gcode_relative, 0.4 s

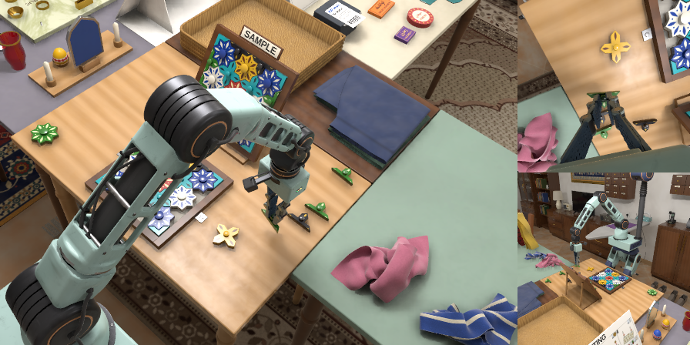R 540 -59 83, 1 0 -100, 11 99 1, 13. Base. Camera -65 -393 1142, 50 33 -80, 65 -76 9

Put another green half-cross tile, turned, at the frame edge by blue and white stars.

G91 G1 X-27.7 Y83.6 Z4.8 A-0.1 B0.1 C-15.6 S7.7
